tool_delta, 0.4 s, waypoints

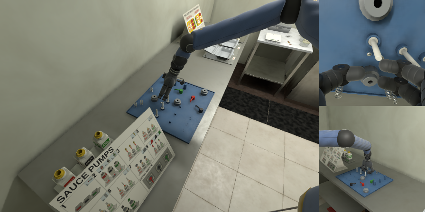R 24 674 705, -34 94 -8, -20 -15 -97, 20, tips 0 -22 159, 15 20 161, -15 20 160. Base. Camera 729, 0 74 67, 100 -1 0

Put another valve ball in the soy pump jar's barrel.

R511495537500500500500t500500500i500500500m500500500 B500500500
